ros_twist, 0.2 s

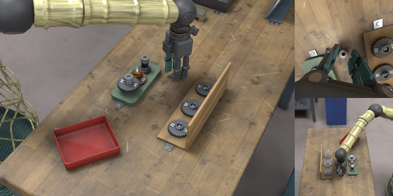R 836 220 39, 0 -1 -100, 84 -54 0, 38. Base. Camera 1270 -795 1042, -33 61 -72, 87 49 2

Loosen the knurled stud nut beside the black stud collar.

twist: {linear: {x: -0.011, y: -0.018, z: 0.162}, angular: {x: 0.01, y: -0.01, z: -1.90}}
gripper: {position: 0.038}
cmd_vel: {linear: {x: 0.000, y: 0.000}, angular: {z: 0.00}}
